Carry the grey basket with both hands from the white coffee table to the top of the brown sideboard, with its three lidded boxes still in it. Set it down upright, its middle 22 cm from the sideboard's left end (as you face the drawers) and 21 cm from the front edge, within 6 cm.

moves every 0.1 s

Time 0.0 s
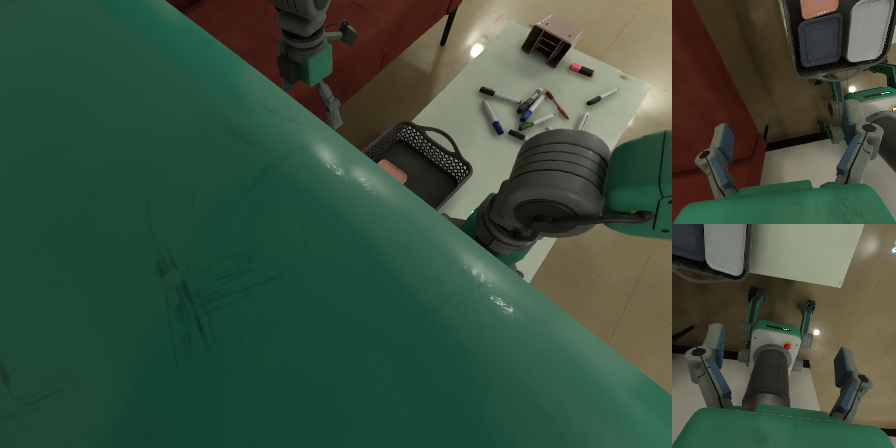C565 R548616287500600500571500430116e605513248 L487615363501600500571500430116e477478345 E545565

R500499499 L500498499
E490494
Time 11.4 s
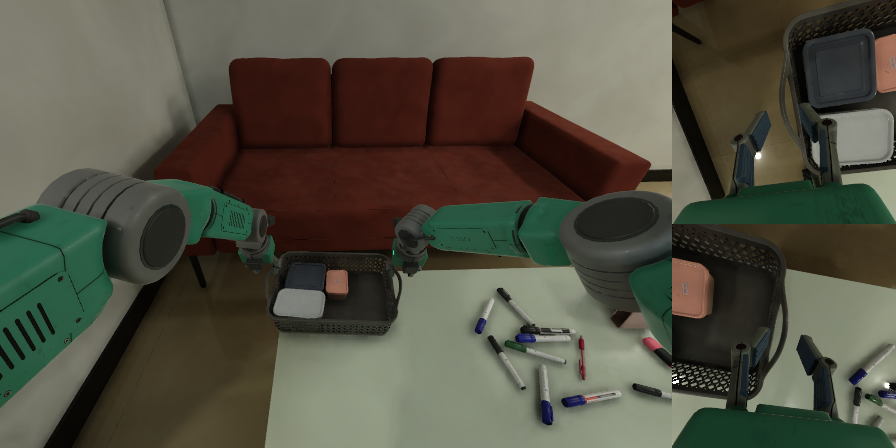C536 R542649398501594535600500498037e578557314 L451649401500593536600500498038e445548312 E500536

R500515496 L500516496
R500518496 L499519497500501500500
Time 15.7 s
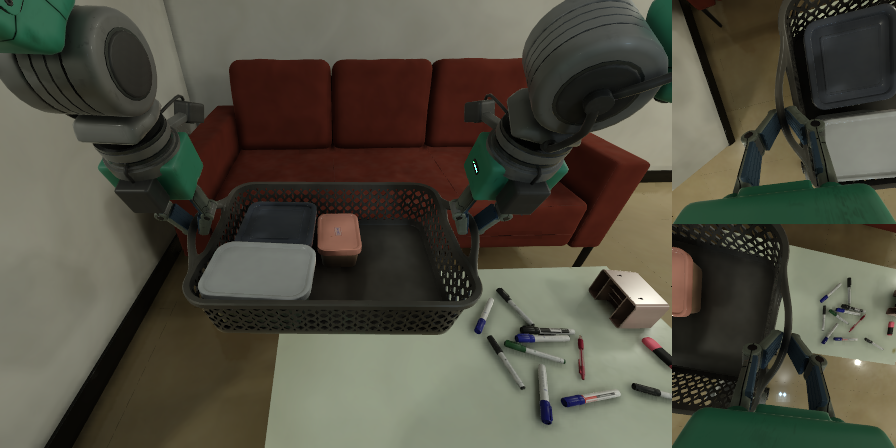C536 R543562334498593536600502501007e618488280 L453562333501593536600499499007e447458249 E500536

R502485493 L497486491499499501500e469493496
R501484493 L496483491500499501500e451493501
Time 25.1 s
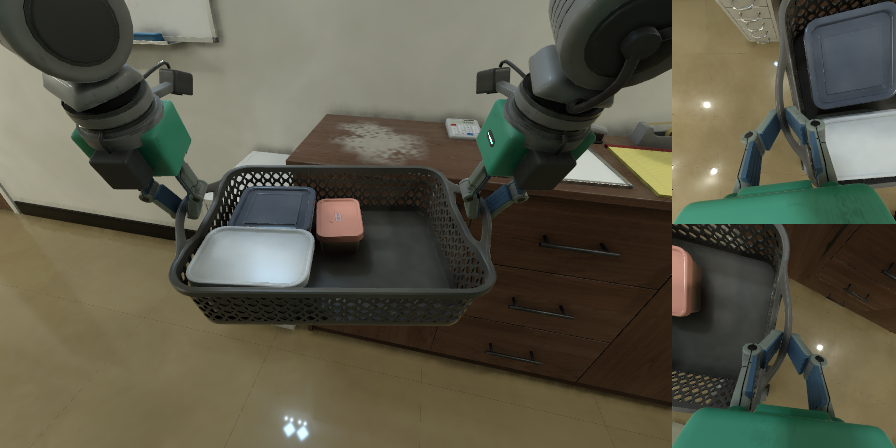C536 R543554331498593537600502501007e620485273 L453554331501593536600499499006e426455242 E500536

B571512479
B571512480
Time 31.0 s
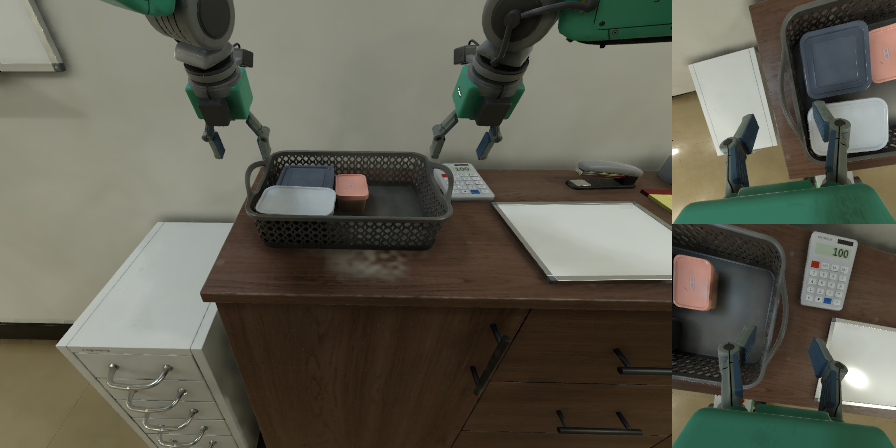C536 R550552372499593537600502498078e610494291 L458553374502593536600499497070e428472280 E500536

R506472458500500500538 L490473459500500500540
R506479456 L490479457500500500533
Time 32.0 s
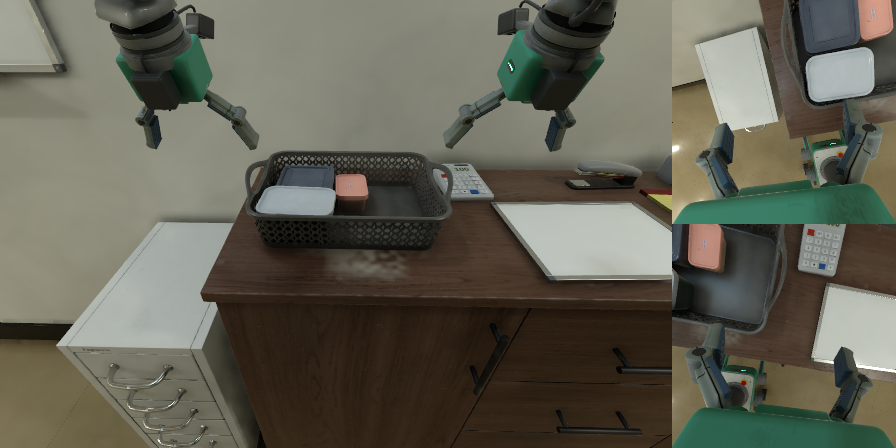C536 R554542352499593537600502498116e620489279 L453543354502593536600499497116e423461261 E500536

hold
hold
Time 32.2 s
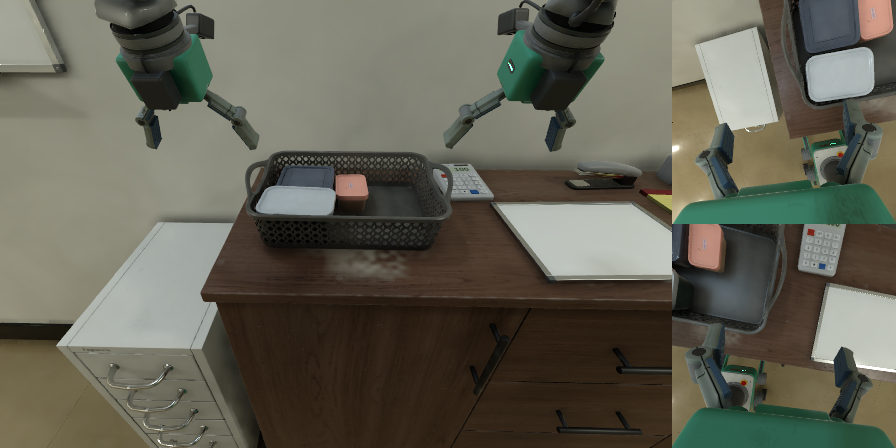C536 R554542352499593537600502498116e620489279 L453543354502593536600499497116e423461261 E500536

hold
hold
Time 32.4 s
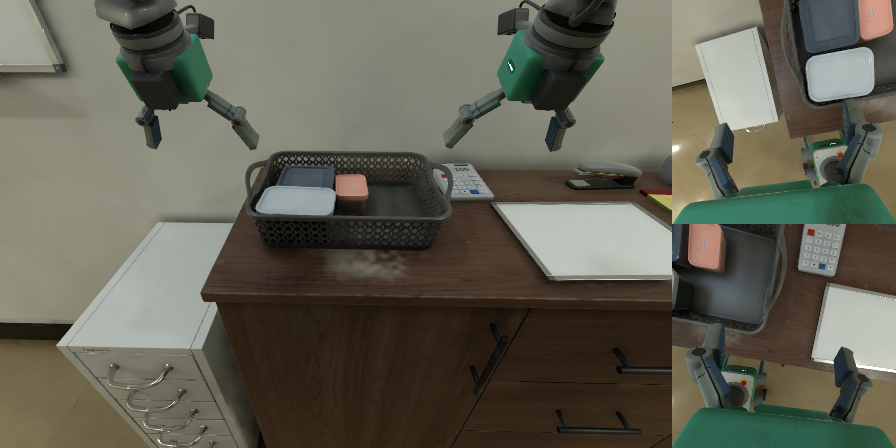C536 R554542352499593537600502498116e620489279 L453543354502593536600499497116e423461261 E500536

hold
hold
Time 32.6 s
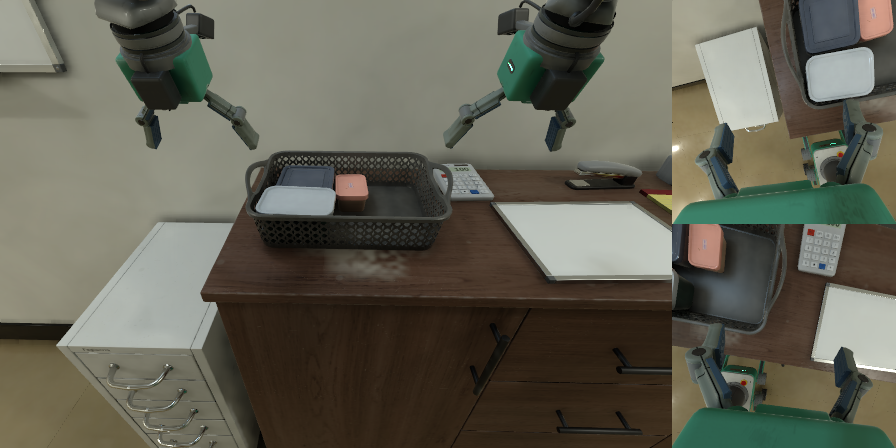C536 R554542352499593537600502498116e620489279 L453543354502593536600499497116e423461261 E500536

done
